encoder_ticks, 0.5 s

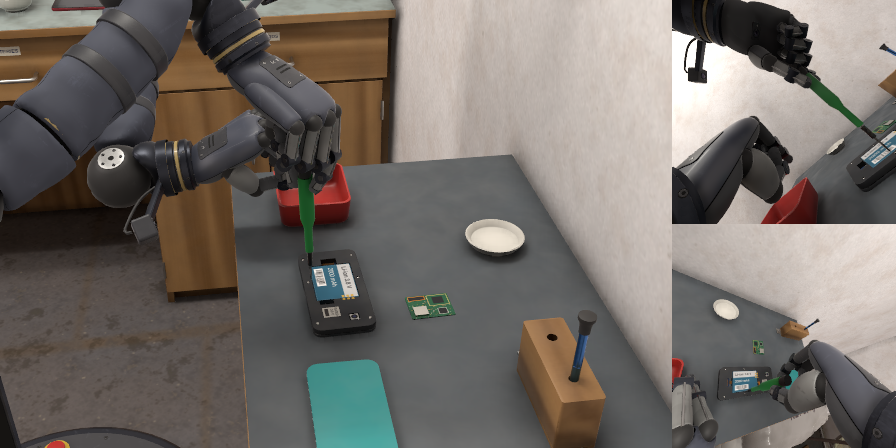R joints 10 12 -47 118 -23 -104 60, 420 -96 1024, 0 -10 -99, 93 -37 3, 3, tips 20 34 124, 19 59 125, 6 45 63, -10 43 56, -22 42 50. L joints 15 11 -89 78 -79 -96 103, 414 21 962, 84 25 -49, -51 3 -86, 0, tips 21 -44 80, 18 -48 125, 6 -43 74, -10 -40 67, -22 -39 60. Torso joints 921. Base. Camera 509 -868 1489, -6 83 -56, 100 7 -1
2164,2187,1513,3387,1786,862,2725,3,20,34,124,19,59,125,6,45,63,-10,43,56,-22,42,50,2215,2172,1037,2933,1144,961,3220,0,21,-44,80,18,-48,125,6,-43,74,-10,-40,67,-22,-39,60,921,0,0,2048

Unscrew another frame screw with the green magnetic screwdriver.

2164,2187,1514,3387,1787,862,2725,0,21,53,117,20,40,117,6,45,63,-11,42,56,-22,42,50,2215,2172,1037,2933,1144,961,3220,0,21,-44,80,17,-48,124,6,-43,75,-10,-40,67,-22,-39,60,921,0,0,2048
